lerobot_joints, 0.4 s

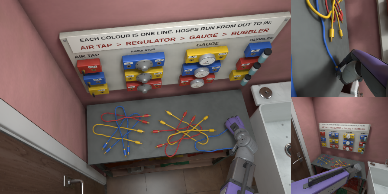R joints 41 72 88 34 -33 -97, 593 -406 13, 17 -53 -83, 93 37 -4, 0, tips 14 43 121, 15 66 123, 6 36 82, -8 29 70, -16 30 60. Torso joints 687. Base. Camera 327 128 1277, 38 -9 -92, -24 -97 0
{"j1.pos": 40.7, "j2.pos": 72.1, "j3.pos": 88.2, "j4.pos": 33.8, "j5.pos": -32.8, "j6.pos": -96.7, "grip.pos": 0, "thumb_x.pos": 14.4, "thumb_y.pos": 42.5, "thumb_z.pos": 121.2, "index_x.pos": 15.2, "index_y.pos": 66.0, "index_z.pos": 122.7, "middle_x.pos": 6.1, "middle_y.pos": 36.1, "middle_z.pos": 81.6, "ring_x.pos": -8.3, "ring_y.pos": 29.1, "ring_z.pos": 69.9, "little_x.pos": -16.1, "little_y.pos": 30.4, "little_z.pos": 59.8, "t1.pos": 686.5, "forward.pos": 0.0, "left.pos": 0.0, "turn_left.pos": 0.0}

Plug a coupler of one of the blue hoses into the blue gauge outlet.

{"j1.pos": 39.2, "j2.pos": 71.6, "j3.pos": 68.0, "j4.pos": 32.2, "j5.pos": -25.1, "j6.pos": -100.5, "grip.pos": 0, "thumb_x.pos": 18.8, "thumb_y.pos": 68.3, "thumb_z.pos": 107.2, "index_x.pos": 20.0, "index_y.pos": 35.7, "index_z.pos": 112.8, "middle_x.pos": 6.2, "middle_y.pos": 34.9, "middle_z.pos": 76.5, "ring_x.pos": -8.2, "ring_y.pos": 28.7, "ring_z.pos": 64.3, "little_x.pos": -16.1, "little_y.pos": 30.8, "little_z.pos": 57.3, "t1.pos": 686.3, "forward.pos": -0.1, "left.pos": 0.1, "turn_left.pos": 0.0}
